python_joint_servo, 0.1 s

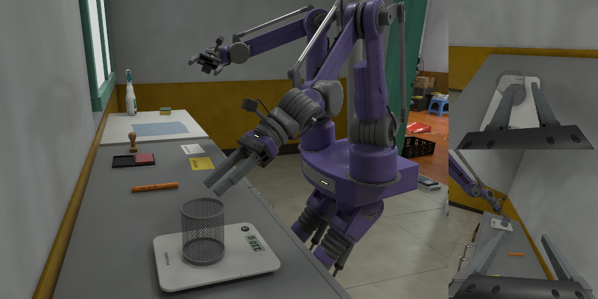R joints 17 -3 103 86 84 61, 445 -76 1179, 39 91 -12, 87 -32 37, 80. L joints 33 13 119 36 33 141, 541 467 986, 81 19 -56, 22 -97 0, 35. Torso joints 279. Camera 681 1048 1246, -25 -92 -30, -96 26 0
right.servo_j([0.303, -0.053, 1.795, 1.505, 1.463, 1.063])
right.gripper.move(0.080)
left.servo_j([0.574, 0.221, 2.071, 0.636, 0.573, 2.457])
left.gripper.move(0.035)
torso.move(0.279)

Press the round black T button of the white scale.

right.servo_j([0.303, -0.053, 1.795, 1.505, 1.462, 1.063])
left.servo_j([0.606, 0.141, 2.130, 0.650, 0.603, 2.433])
